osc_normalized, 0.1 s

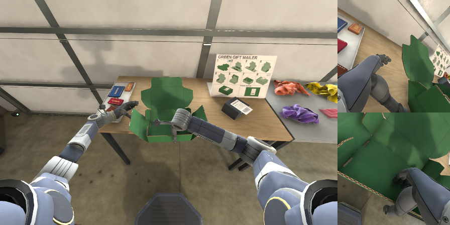R 452 -30 807, -25 1 -97, 97 2 -25, 67, tips 15 6 124, 21 88 125, 4 87 125, -12 83 122, -27 85 109. L 627 212 833, 5 -96 -26, -100 -5 0, 96, tips 15 25 116, 21 -118 117, 4 -119 118, -12 -120 114, -28 -115 94. Base. Head 0 49. Camera 110 1 1402, 66 0 -75, 0 -100 0

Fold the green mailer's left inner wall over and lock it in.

[0.000, 0.000, 0.000, 0.000, 0.000, 0.000, -0.37, 0.000, 0.000, 0.000, 0.000, 0.000, 0.000, 0.000, 0.000, 0.000, 0.000, 0.000, 0.000, 0.000, 0.000, 0.000, 0.000, 0.000, 0.000, 0.000, 0.000, 0.000, -1.00, 0.000, 0.000, 0.000, 0.000, 0.000, 0.000, 0.000, 0.000, 0.000, 0.000, 0.000, 0.000, 0.000, 0.000, 0.000, 0.000, 0.000, 0.000, 0.000, 0.000]
